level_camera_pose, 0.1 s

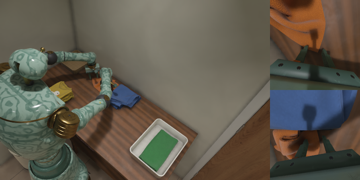R -100 1213 1030, 2 100 3, -35 4 -94, 48. L -221 1213 1182, 6 100 1, -96 6 -27, 48. Base. Camera 1249, 8 75 66, 99 -10 0
R475803508502600503465504406048 L445803546506600501404506473048 B500500500

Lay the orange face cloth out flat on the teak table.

R475807507502600504465504406048 L445807546506600502404506473048
